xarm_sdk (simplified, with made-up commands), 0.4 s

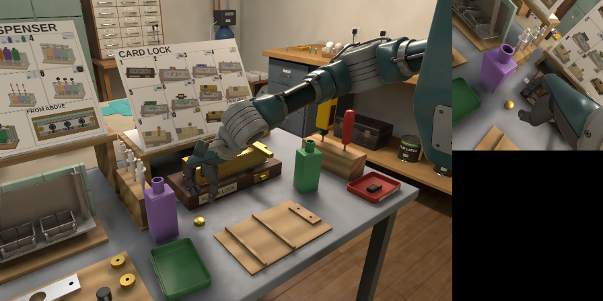R 482 216 877, -1 3 -100, 95 32 0, 35, tips 15 22 124, 23 72 125, 6 72 125, -10 40 66, -21 39 60. Camera -84 472 1288, 78 -44 -44, -50 -87 -1
arm.set_servo_cartesian([482.4, 216.2, 876.8, 179.9, -2.0, 108.7])
arm.set_gripper_position(312)
arm.move_thumb(15.1, 21.8, 124.5)
arm.move_index(23.4, 71.9, 125.2)
arm.move_middle(6.3, 72.2, 125.0)
arm.move_ring(-9.7, 40.3, 66.2)
arm.move_little(-21.3, 39.1, 59.7)

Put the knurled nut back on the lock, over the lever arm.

arm.set_servo_cartesian([473.6, 232.9, 833.0, 180.2, -0.3, 99.5])
arm.set_gripper_position(317)
arm.move_thumb(15.1, 21.6, 123.8)
arm.move_index(23.5, 71.5, 125.0)
arm.move_middle(6.5, 71.9, 124.6)
arm.move_ring(-10.2, 40.3, 66.1)
arm.move_little(-21.0, 39.1, 60.0)
